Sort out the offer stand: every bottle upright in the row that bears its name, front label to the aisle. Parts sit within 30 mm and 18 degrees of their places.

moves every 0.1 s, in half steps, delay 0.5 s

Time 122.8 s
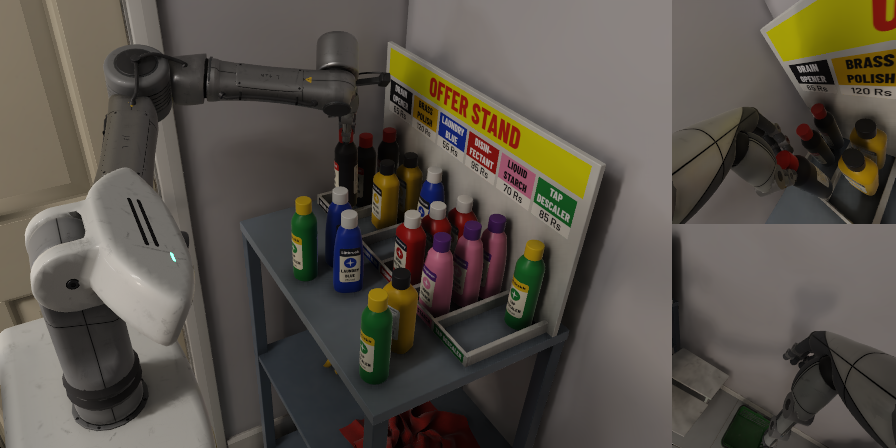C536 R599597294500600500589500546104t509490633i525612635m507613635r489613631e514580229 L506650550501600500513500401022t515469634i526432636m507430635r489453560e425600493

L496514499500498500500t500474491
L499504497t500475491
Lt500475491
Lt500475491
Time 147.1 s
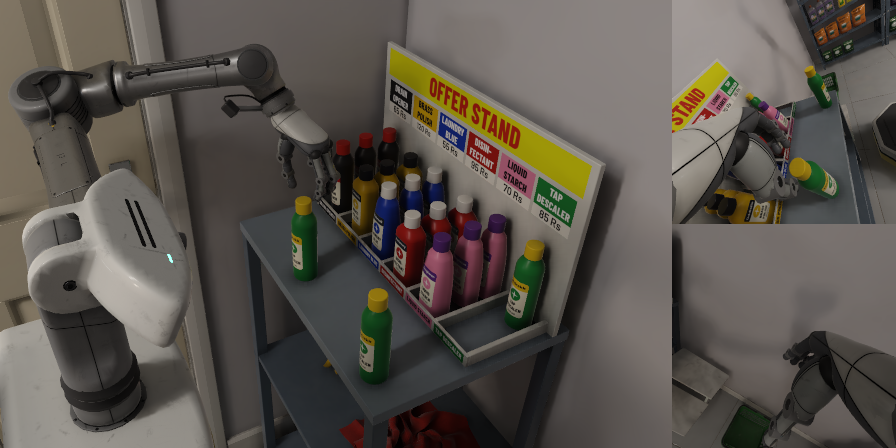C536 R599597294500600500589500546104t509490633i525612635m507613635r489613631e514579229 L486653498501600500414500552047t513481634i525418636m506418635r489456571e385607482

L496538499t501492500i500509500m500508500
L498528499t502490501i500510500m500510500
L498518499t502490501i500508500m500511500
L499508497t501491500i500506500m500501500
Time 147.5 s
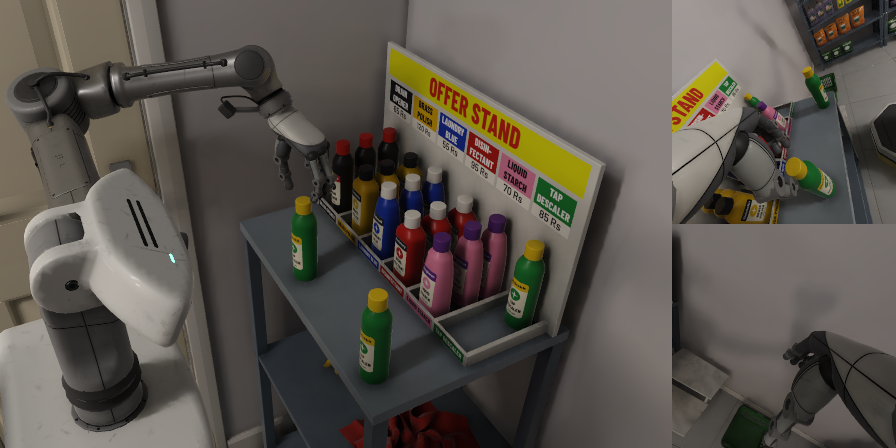C536 R600597294500600500589500546104t509490633i525612635m507613635r489613631e514580229 L486654498500600500414500552047t513481634i525418636m506418635r489456571e385607483

Lt500496499i500503499m500502499
Lt501485495i499508497m499508496r500500498
Lt502476491i498513495m499514494r500500497
Lt502480493i498511497m499511496r500500497
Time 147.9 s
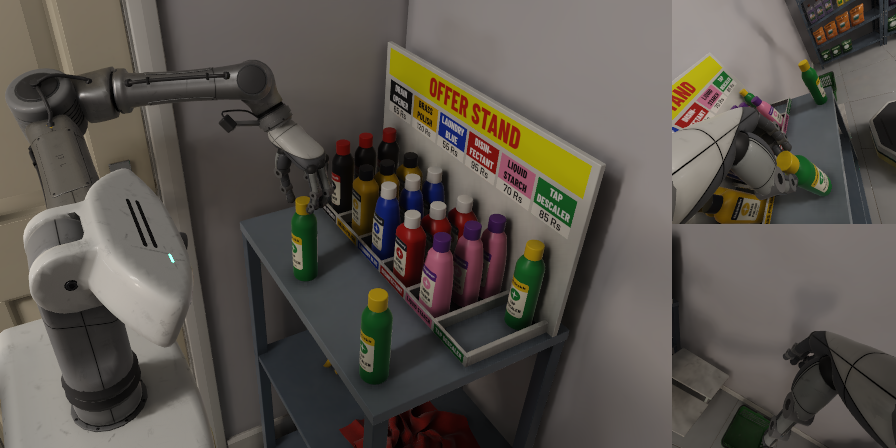C536 R599597294500600500589500546104t509490633i525612635m507613635r489613631e514580229 L486661498500600499414500552028t515472634i525428636m507427636r489456571e385607483

L498500499t501481494i499510497m500510497r500500497
L498498499t501481494r500500497
L496490499t501481494r500500497
L498478499t501481494r500499497
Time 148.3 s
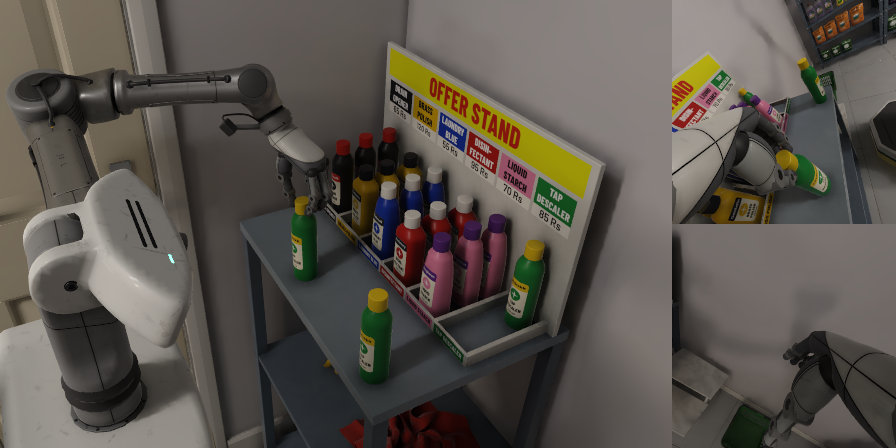C536 R599597294500600500589500546104t509490633i525612635m507613635r489613631e514580229 L486662498500600500414500552024t515469634i526430635m507429635r489456570e385607483

L499454497t501480494i498510497m500510496r500499497
L499438497t502477492i498512496m500512495r500499497
L499452497t502474491i497513496m499513495r500499497
L499480497t502473490i497514495m499514494
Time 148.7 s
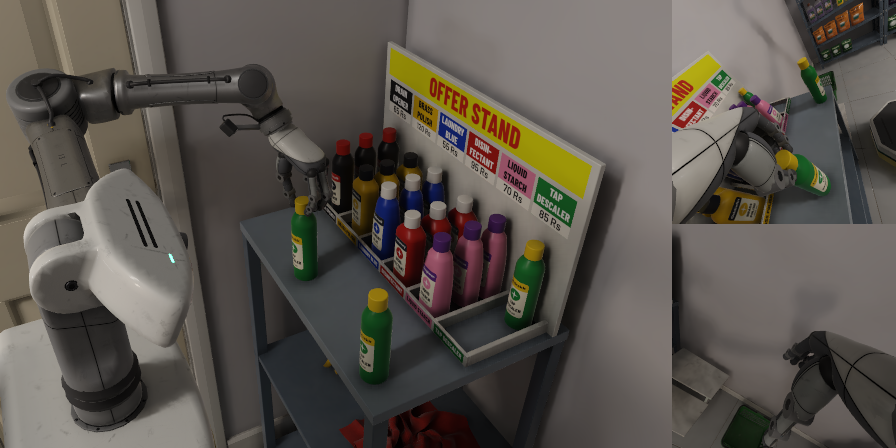C536 R599597294500600500589500546104t509490633i525612635m507613635r489613631e514580229 L486662498500600499414500552023t515469634i526431635m507429635r489456566e385607483

Lt502473490r500499499
Lt502473490
L501496496t502473490
L514494486t502473490
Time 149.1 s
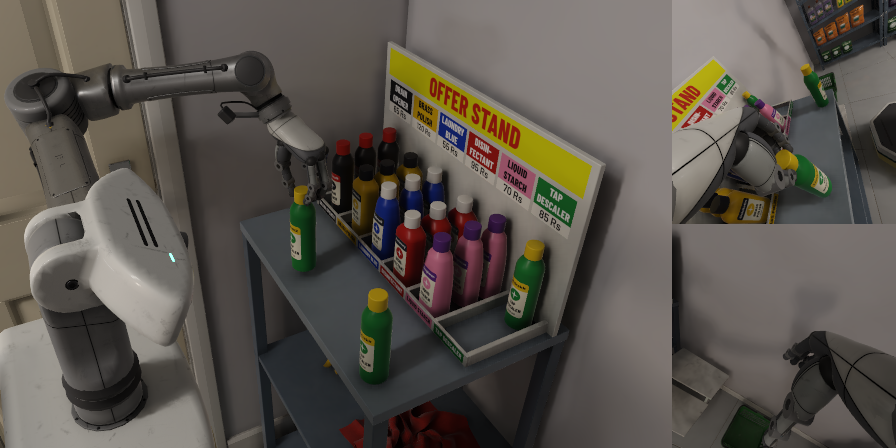C536 R599597294500600500589500546104t509490633i525612635m507613635r489613631e514580229 L485653498500600500414501552023t515469634i526431635m507429635r489455562e385607482

L533494472t502473490
L559494448t502473490
L583494428t502473490
L596494416t502473490e572476524
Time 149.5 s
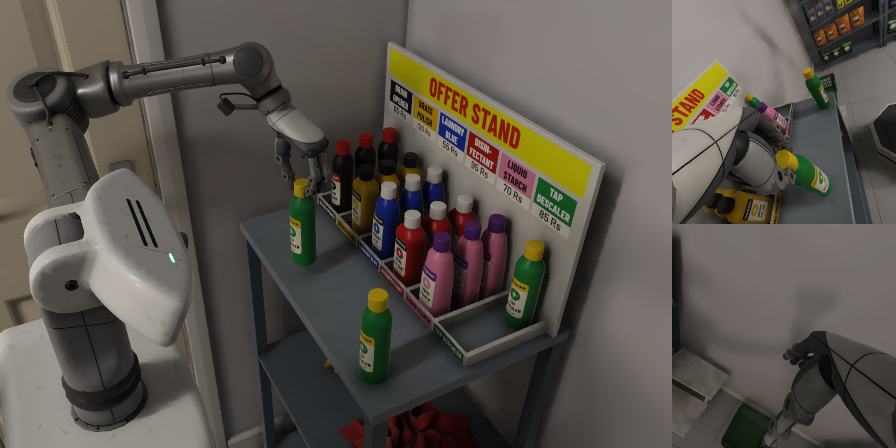C536 R599597294500600500589500546104t509490633i525612635m507613635r489613631e514580229 L486652498500600499414500552022t515469634i525431635m506430635r489454561e385607482

L598492412t501473490e582470522
L598490412499502497500t501473490e590468519
L597492414t501473490e597470515
L600492417t501473490e606470510
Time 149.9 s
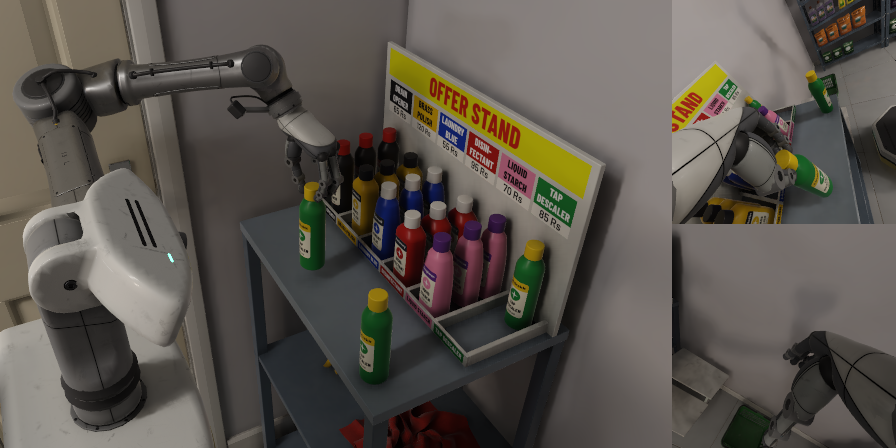C536 R599597294500600500589500546104t509490633i525612635m507613635r489613631e514579229 L495652491500600499414500552022t515469634i525431635m506430635r489454561e393605486

L604492419t501473490e613470504
L609494427t501473490e619474498
L612496439t501473490e624478491
L618502468t501473490e626490486
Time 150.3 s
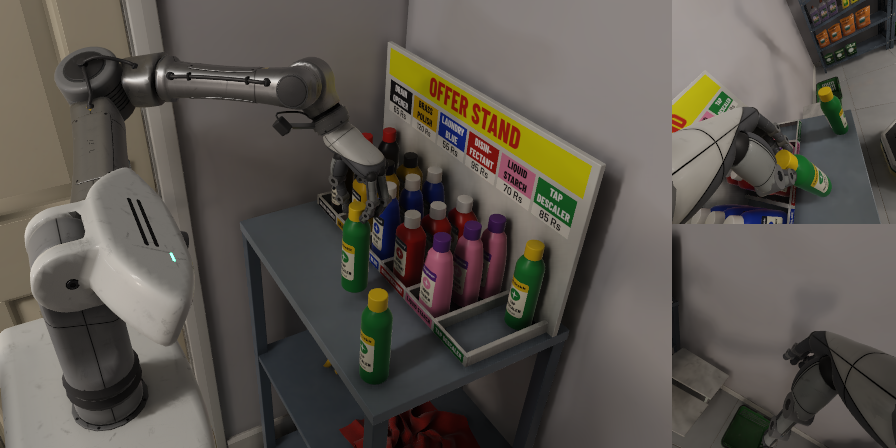C536 R600597294500600500589500546104t509490633i525612635m507613635r489613631e514580229 L516651473499600499415500553022t515469634i525431635m506430635r489454561e412598490

L623506495t501473490e625502483
L619518515t501473490e617516482
L604528526t501473490e604526483
L575534523t501473490e576530487
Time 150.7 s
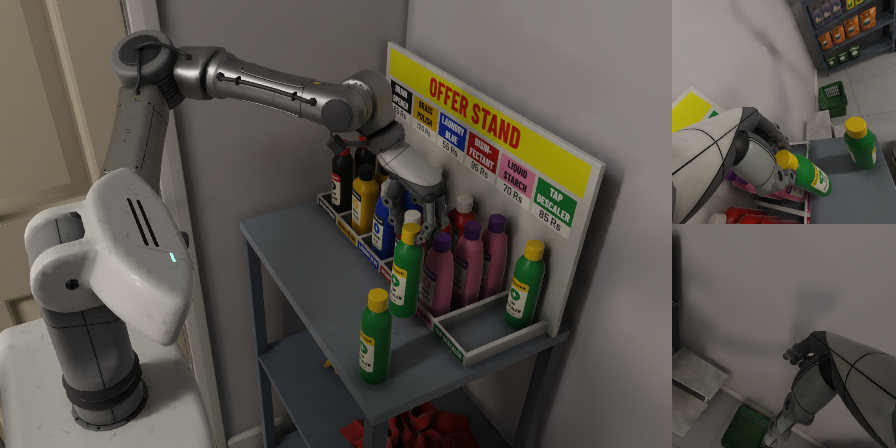C536 R600597294500600500589500546104t509490633i525612635m507613635r489613631e514580229 L539650457499600499415500553022t515469634i525431635m506430635r489454561e436593490

L545534518t500473490e550526494
L517528511t500473490e526520500
L502518505t500473490e513512501
L497510501t500473490e506508500
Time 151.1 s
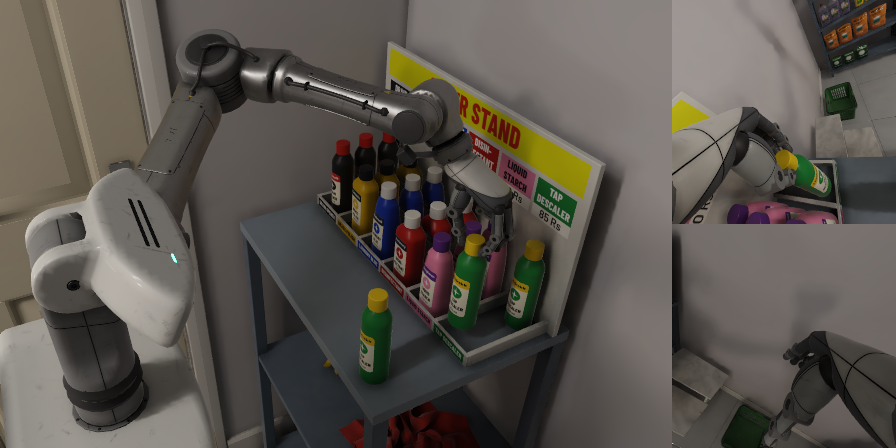C536 R600597293500600500589500546104t509490633i525612635m507613635r489613631e514580229 L564654456499600499415500553022t515469634i525431635m506430635r489454561e460595486

Lt500473490e504504500
L497496501t500473490
Lt500473490
Lt500473490
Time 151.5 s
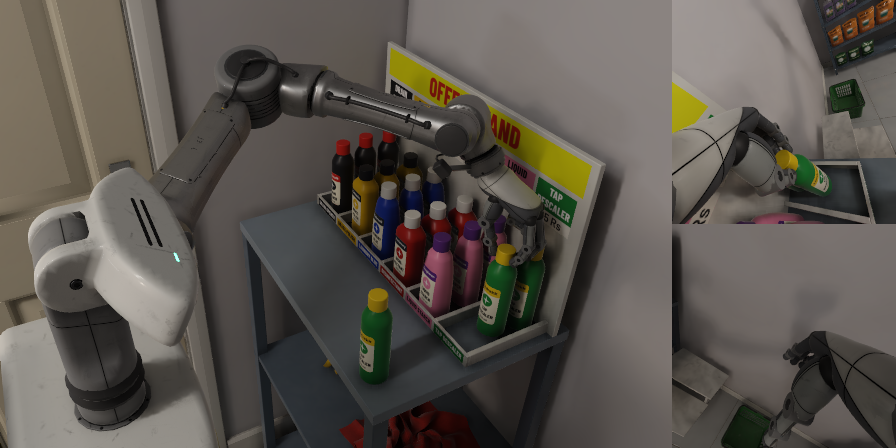C536 R600597293500600500589500546104t509490633i525612635m507613635r489613631e514580229 L573661459500600499415500553022t515469634i525431635m506430635r489454561e466599485

Lt500473490
Lt500473490
L497496501t500473490
Lt500473490
L496496500t500473490
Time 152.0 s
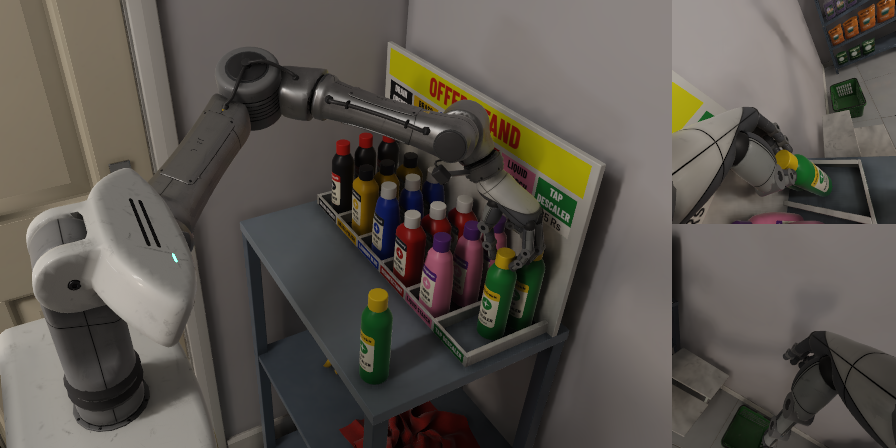C536 R600597293500600500589500546104t509490633i525612635m507613635r489613631e514580229 L573662459500600499415501552022t515469634i525431635m506430635r489454561e466599485

Lt499473490
Lt499473490
Lt499486496i499507498m500507497
Lt500499500i500501500m500501500
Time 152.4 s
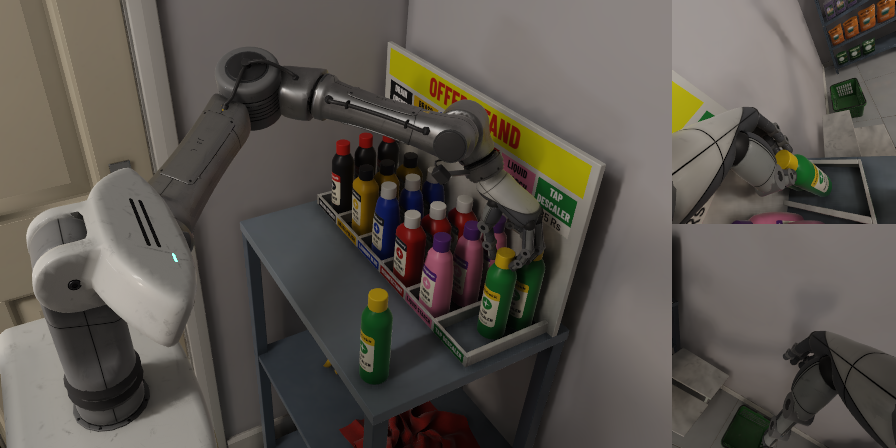C536 R600597293500600500589500546104t509490633i525612635m507613635r489613631e514580229 L573662459500600499415501552022t515469634i525431635m506430635r489454561e466599485

L498494499t500501500i500499500m500499500
hold
L497492501t500500499i500499500m500499500
L497488501i500499500m500499500
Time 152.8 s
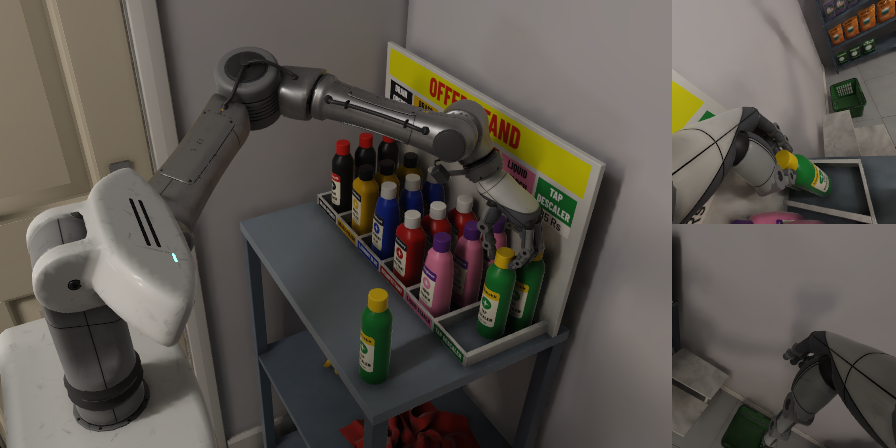C536 R600597293500600500589500546104t509490633i525612635m507613635r489613631e514580229 L573662459500600499415501552022t515469634i525431635m506430635r489454561e466599486

L490474494500504500500t499504500i500495500m500495500
L475454481500510500500t499509500i500490500m500492500r500502505
L447450466500520500500t498510500i500490500m500491500r500503507e471482503
L415460453500530500500t499506500i500494500r500502507e448486512
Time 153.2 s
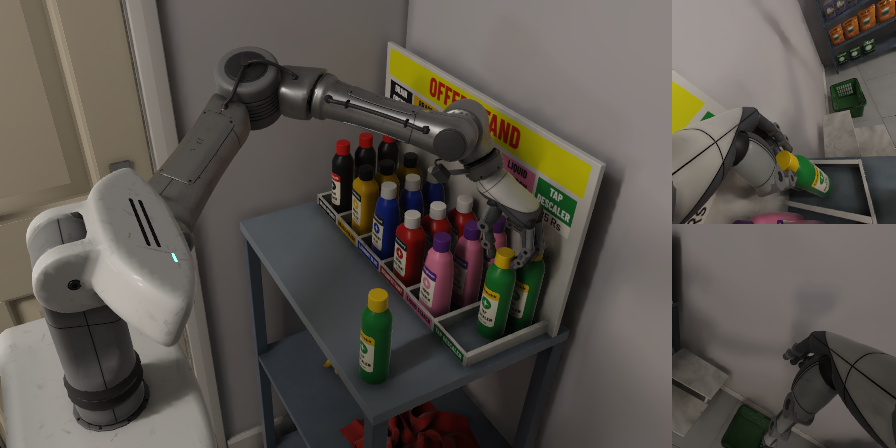C536 R600597293500600500589500546104t509490633i525612635m507613635r489613631e514580229 L573661459500600499415501552027t515471634i526429635m506428635r489454561e466599485

L392476446500538500500r500500506e435494517
L380490444500542500500r500500504e434502519
L378502445499542502500e435506517
L380508445499542504500e438508514
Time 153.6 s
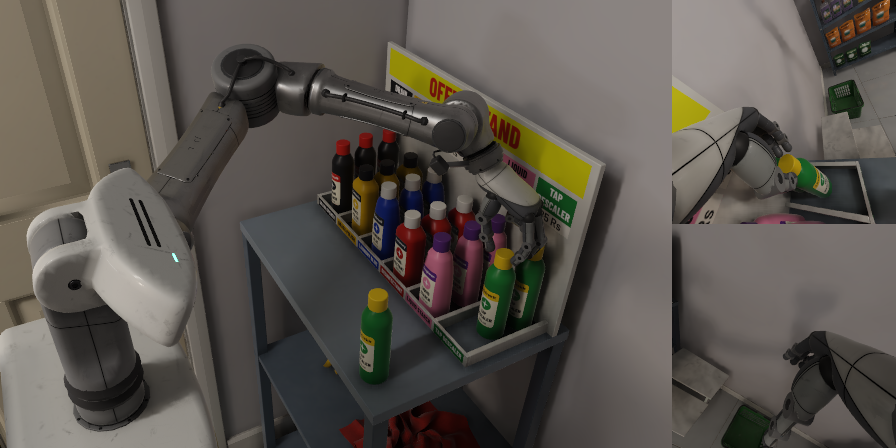C536 R600597293500600500589500546104t509490633i525612635m507613635r489613631e514580229 L570655457500600499418501557039t514477634i526422635m506422635r489455563e462596486

L385508448499540504500e444508510
L392508453499538502500e449506508
L410508462499532502500e461506506
L435506474499522504500e475504503
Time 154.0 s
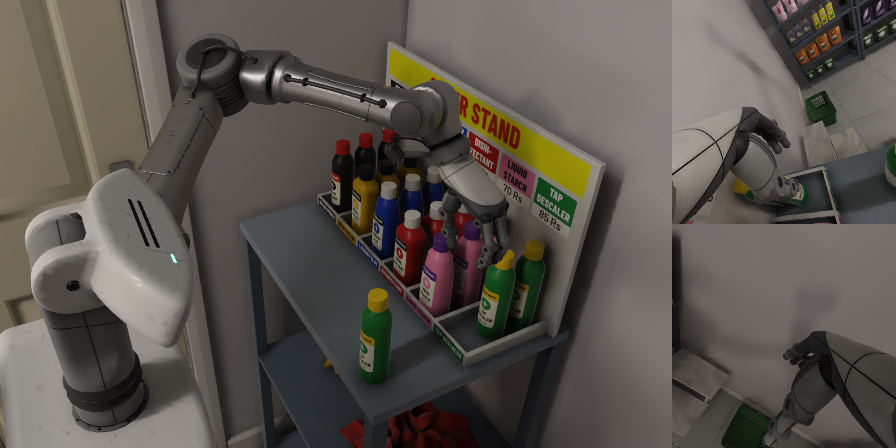C536 R599597293500600500589500546104t509490633i525612635m507613635r489613631e514580229 L548651445502600500436501577047t513481634i526418635m506418635r489457571e447595489

L462506487499512504500
L484502496
L494500498
hold
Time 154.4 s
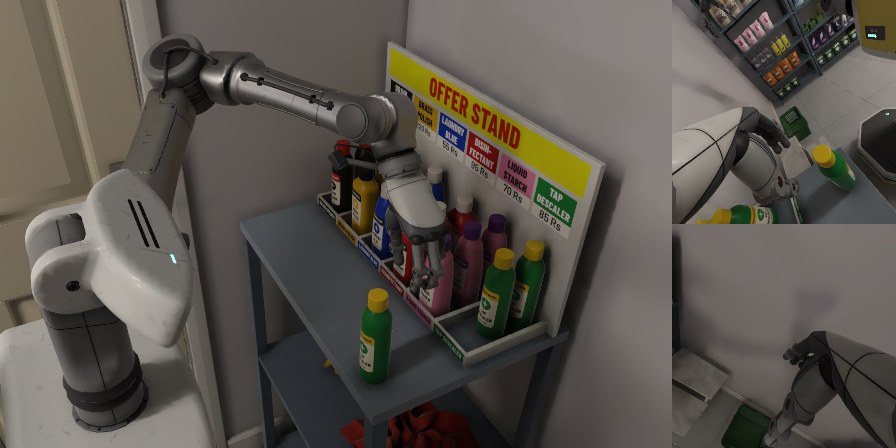C536 R600597293500600500589500546104t509490633i525612635m507613635r489613631e514580229 L525652435502600500460500592047t513481634i526418635m506417635r489457571e435596491

hold
hold
L498520499t500498500i500502500m500502500
L498538499t501495500i500505500m500505500
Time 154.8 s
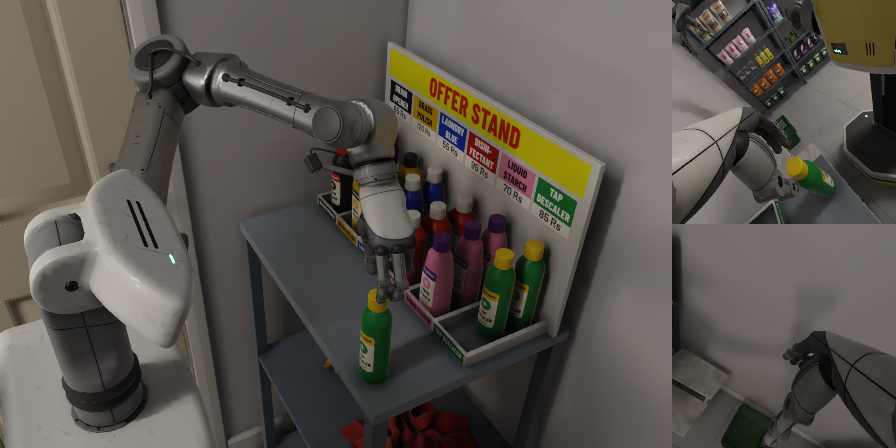C536 R600597293500600500589500546104t509490633i525612635m507613635r489613631e514580229 L518653433500600500467500594047t513481634i526418635m506417635r489457571e433597491

L498540499t501492500i500508500m500509500
L497528501t502490500i500510500m500510500
L496518500t502490501i500511500m500511500
L496508500t501491501i500505500m500505500
L498502499t500501500i500501500m500501500
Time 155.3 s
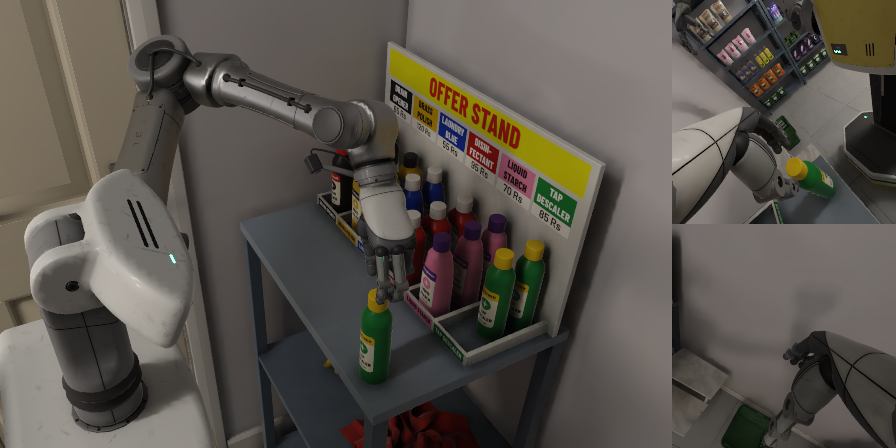C536 R599597293500600500589500546104t509490633i525612635m507613635r489613631e514580229 L518656432500600500467500594045t514480634i526419635m506419635r489457571e434598492

L498502499t501490496i499505498m500505497r500500499
Lt502480492i498510496m500511495r500500497
Lt503472490i498513496m500513495
Lt503472490m500513495r500500497
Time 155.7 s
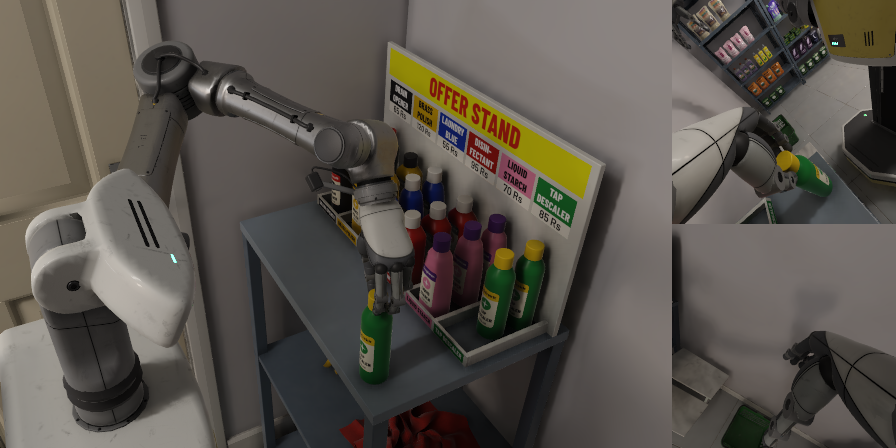C536 R600597293500600500589500546104t509490633i525612635m507613635r489613631e514580229 L518662433500600500467500594025t515471635i526430636m506430636r489457571e434599492

Lt503472490i498513496r500500497
L498490499t503472491m499514495r500500497
L497478501t502472490r500500497
L497454501t502472490m499514494r500499497
